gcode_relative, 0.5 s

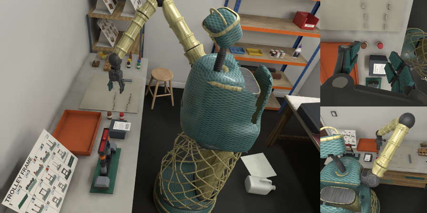R 636 -215 263, -1 1 -100, -97 25 1, 70. Base. Camera 399 1040 1223, -5 -75 -65, -99 -2 10

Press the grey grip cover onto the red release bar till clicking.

G91 G1 X5.1 Y-113.1 Z-31.0 A0.1 B0.4 C-17.8 S69.8
